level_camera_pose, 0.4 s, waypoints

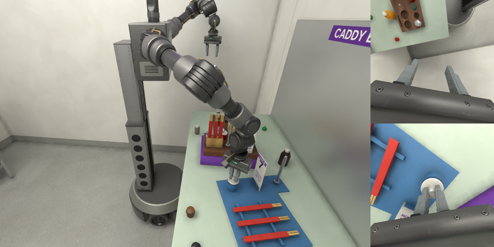R 218 612 554, 0 100 0, -81 0 59, 14. L 190 225 1337, 1 100 0, -86 1 51, 60. Base. Camera 1507, 0 51 86, 100 0 0
R555653389500600500419500559014 L547556584501600500414501551060 B500500500

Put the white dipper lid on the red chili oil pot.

R555634390500600500419500559000
